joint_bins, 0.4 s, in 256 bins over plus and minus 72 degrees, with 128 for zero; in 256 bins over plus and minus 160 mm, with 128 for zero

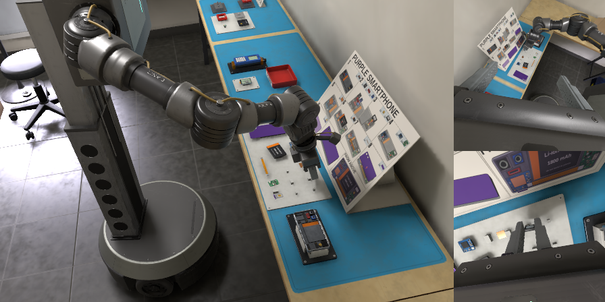R joints 71 35 -86 70 -64 -18 -66, 641 -313 41, 25 4 -97, 10 -99 -1, 19. L joints 127 37 -60 127 -72 21 -40, 395 68 603, 38 -65 -66, -89 -46 -6, 110. Torso joints 815. Base. Camera 459 -1164 958, -6 72 -69, 100 1 -7

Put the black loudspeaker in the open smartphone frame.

116 146 128 157 162 109 117 40 128 128 128 128 128 128 128 255 128 128 128 128
